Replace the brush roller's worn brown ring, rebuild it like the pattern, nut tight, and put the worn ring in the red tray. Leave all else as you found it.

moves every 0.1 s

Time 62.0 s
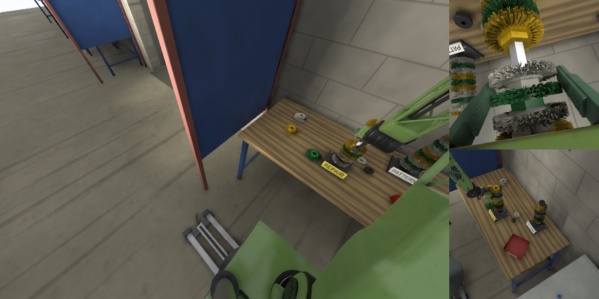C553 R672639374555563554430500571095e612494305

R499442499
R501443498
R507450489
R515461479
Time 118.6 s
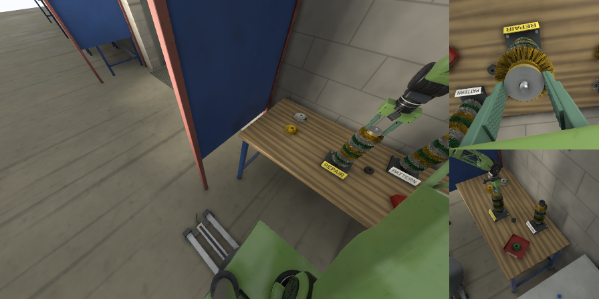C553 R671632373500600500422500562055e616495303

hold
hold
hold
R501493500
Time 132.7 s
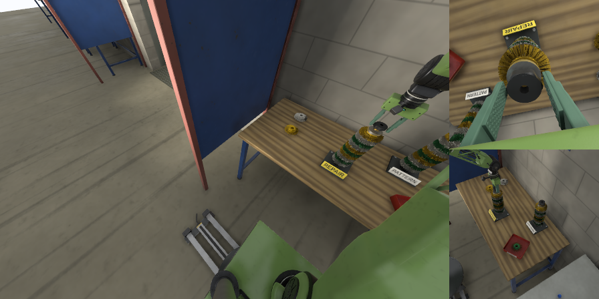C553 R671626373500600500424500565055e614493301

R499500500500459500500
R500500500500459500500
R500500500500459500500
R500501500500459500500
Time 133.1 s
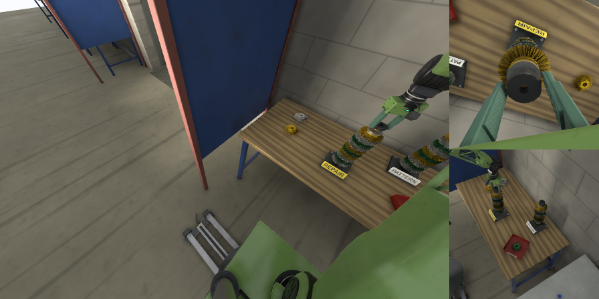C553 R671626373500600500400500509055e614493301

R500500500500459500500
R500499500500459500500
R500500500500458500500
R500500500500458500500
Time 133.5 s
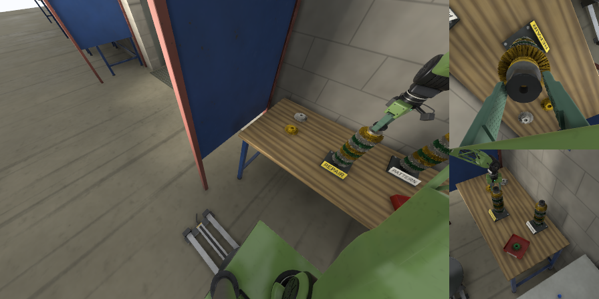C553 R671626373500600500414500449055e614493301

R500500500500459500500
R500500500500459500500
R500500500500459500500
R500500500500459500500
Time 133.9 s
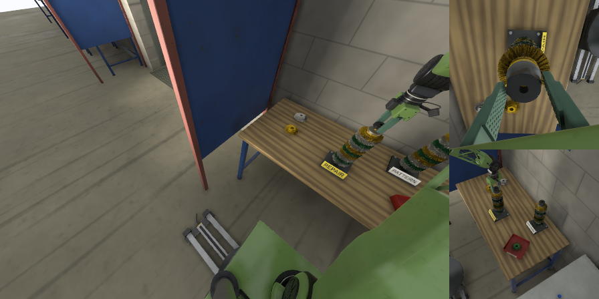C553 R671626373500600500460500408055e614493301

R500500500500459500500
R500500500500459500500
R500500500500458500500
R500500500500458500500
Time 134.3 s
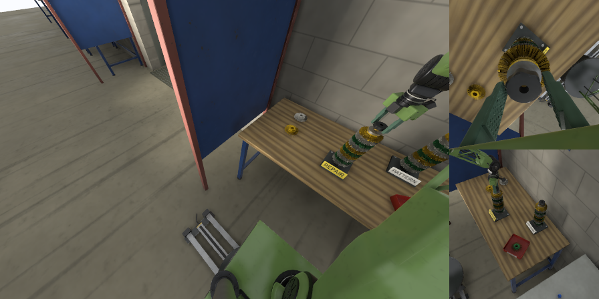C553 R671626373500600500521500402055e614493301

R500500500500459500500
R500501500500464500500
R500500500500479500500
R500500500500494500479
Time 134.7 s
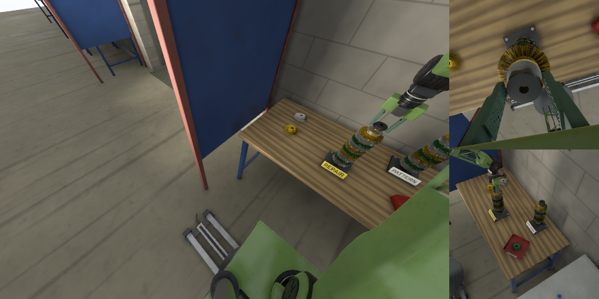C553 R671626373500600500565500424055e614493301

R500500500
hold
hold
hold
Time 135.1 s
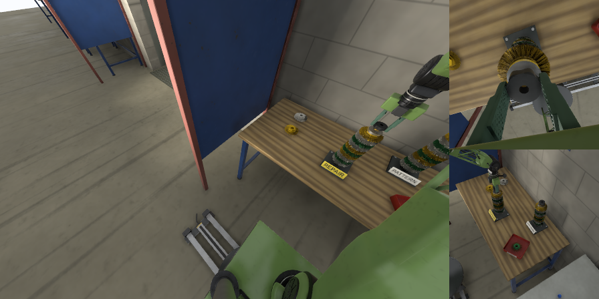C553 R671626373500600500565500424045e614493301

hold
R500499500500505500500
R500499500500521500500
R500500500500535500500
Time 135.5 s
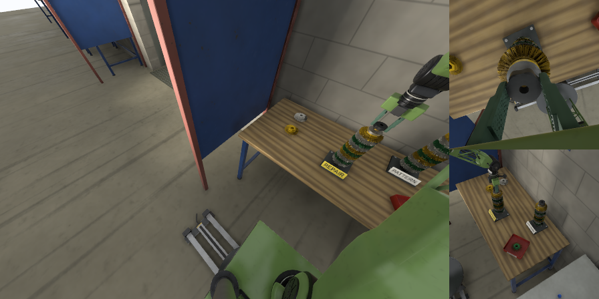C553 R671626373500600500554500416044e614493301

R500500500500540500500
R500500500500541500500
R500500500500542500500
R500500500500542500500
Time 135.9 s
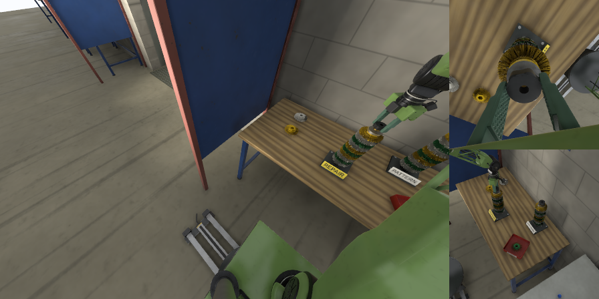C553 R671626373500600500495500400044e614493301

R500499500500541500500
R500499500500541500500
R500499500500541500500
R500499500500541500500
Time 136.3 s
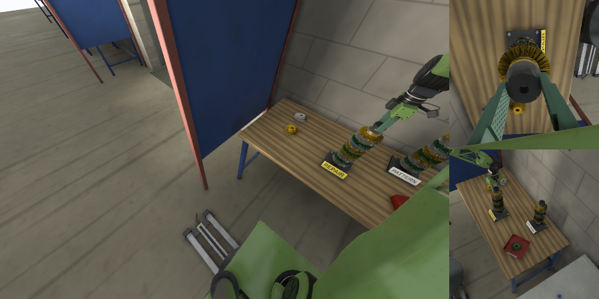C553 R671626373500600500438500421044e614493301

R500499499500542500500
R500499499500542500500
R500499499500541500500
R500499500500541500500
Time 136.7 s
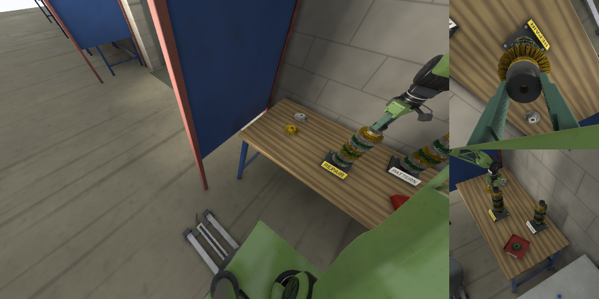C553 R671627373500600500404500472044e614493301

R500499499500542500500
R500499499500542500500
R500499499500541500500
R500499499500541500500
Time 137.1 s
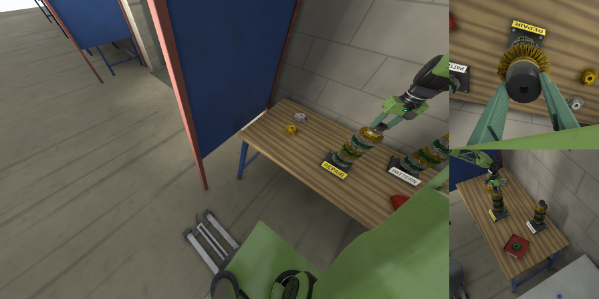C553 R671627373500600500406500534044e614493301

R500499499500541500500
R500499499500541500500
R499499499500542500500
R499499499500542500500
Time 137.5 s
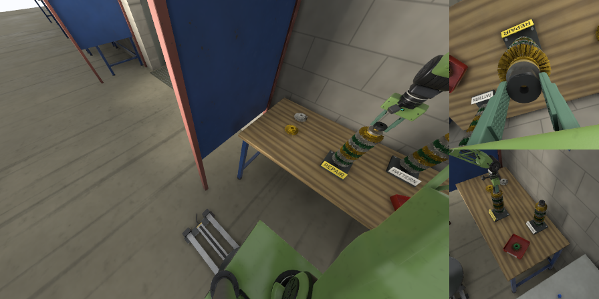C553 R671627373500600500444500583044e614493301

R499499499500541500500
R500499499500541500500
R500499499500541500500
R499499500500542500500
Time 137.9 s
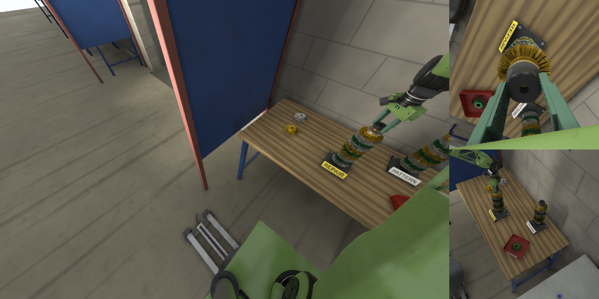C553 R671627373500600500502500600044e614493301

R499499500500542500500
R499499500500541500500
R500499500500541500500
R500499500500541500500
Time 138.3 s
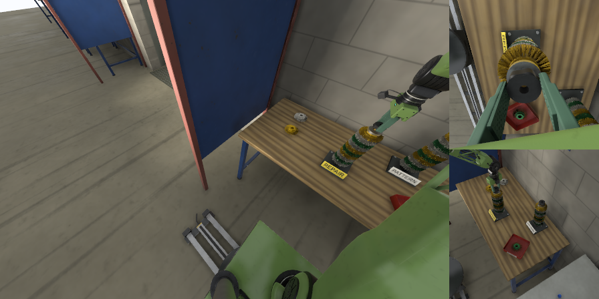C553 R671627373500600500560500580044e614493301

R500499500500541500500
R499499500500542500500
R499499500500542500500
R500499500500541500500
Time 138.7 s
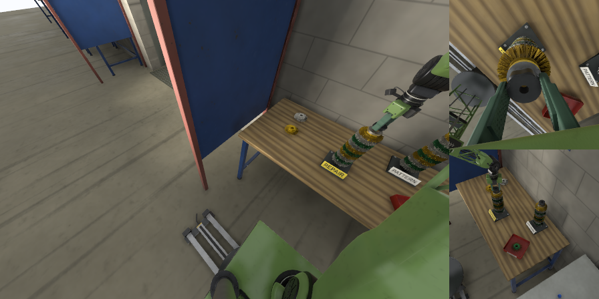C553 R671627373500600500596500529044e614493301

R500499500500541500500
R500499500500542500500
R500499500500542500500
R500499500500533500500
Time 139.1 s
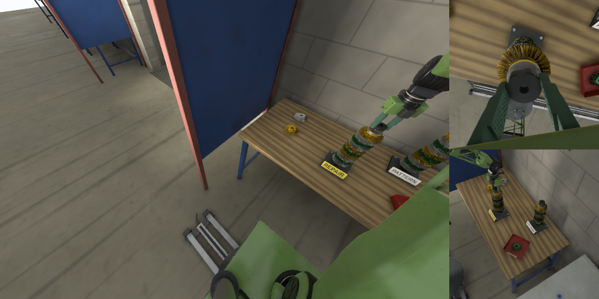C553 R671627373500600500595500468044e614493301

R500499500500517500500
hold
hold
hold
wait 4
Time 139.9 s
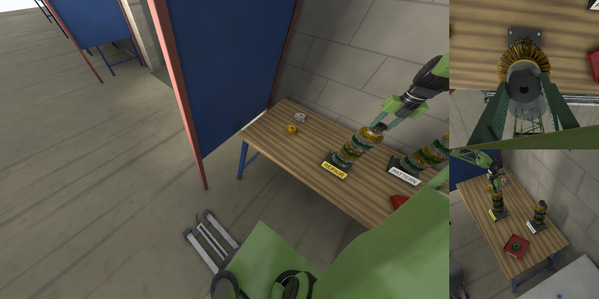C553 R671627373500600500589500454044e614493301

R500498500500483500511
R500498500500465500500
R500499500500459500500
R500501500500459500500
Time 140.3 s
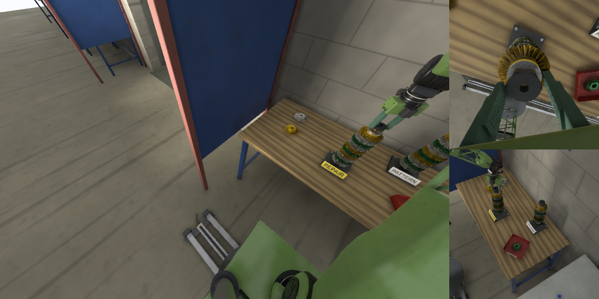C553 R671626373500600500600500493055e614493301

R500501500500459500500
R500500500500458500500
R500500500500458500500
R500500500500459500500
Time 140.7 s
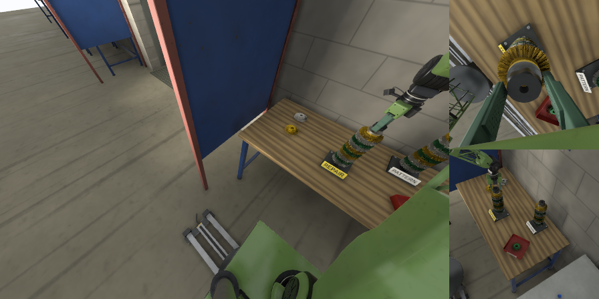C553 R671627373500600500585500553055e614493301

R500500499500459500500
R500500500500459500500
R500500500500459500500
R500500500500459500500
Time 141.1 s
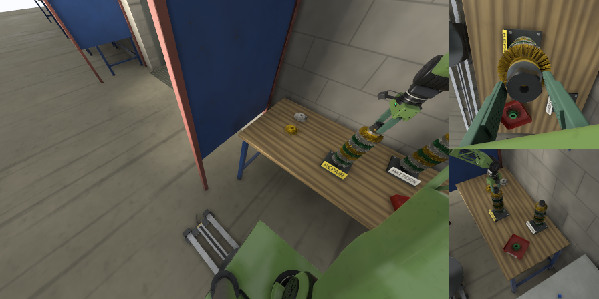C553 R671626373500600500538500592055e614493301

R500500500500459500500
R500500500500458500500
R500500500500458500500
R500500500500459500500
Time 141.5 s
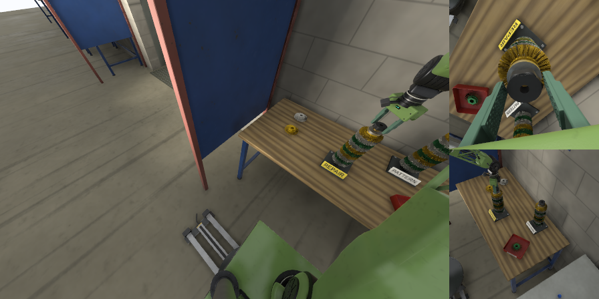C553 R671626373500600500477500597055e614493301

R500500500500459500500
R500500500500459500500
R500500500500459500500
R500500500500459500500
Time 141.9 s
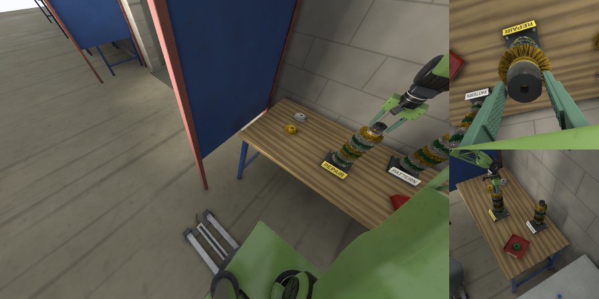C553 R671626373500600500425500566055e614493301

R500500500499459500500
R500500500500458500500
R500500500500458500500
R500499499500459500500
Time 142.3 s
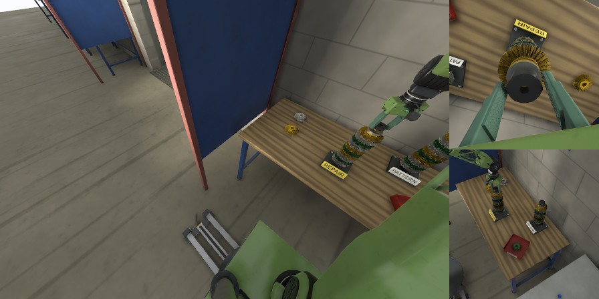C553 R671626373500600500400500509055e614493301

R500500501500459500500
R500500500500459500500
R500500500500459500500
R500500500500459500500
